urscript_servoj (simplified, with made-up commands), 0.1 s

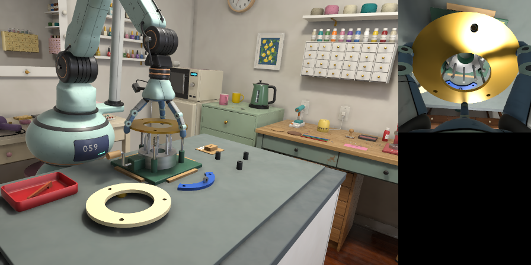R joints 0 20 110 0 44 -68, 452 -3 130, 0 0 -100, 39 92 0, 142, tips 0 -91 140, 81 46 139, -79 45 140. Torso joints 310. Base. Camera 1036 -553 334, -59 76 -25, 78 63 7
servoj([0.0064, 0.3472, 1.9268, 0.0013, 0.7722, -1.1812])
rq_move(0)
set_thumb([0.000, -0.091, 0.140])
set_index([0.081, 0.046, 0.139])
set_middle([-0.079, 0.045, 0.140])
set_torso([0.310])
set_base([0.000, 0.000, 0.0000])

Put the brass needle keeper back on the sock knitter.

servoj([0.0044, 0.3433, 1.9259, 0.0016, 0.7765, -1.1790])
set_thumb([0.001, -0.055, 0.149])
set_index([0.025, 0.015, 0.147])
set_middle([-0.024, 0.018, 0.148])
set_base([0.000, 0.000, 0.0001])
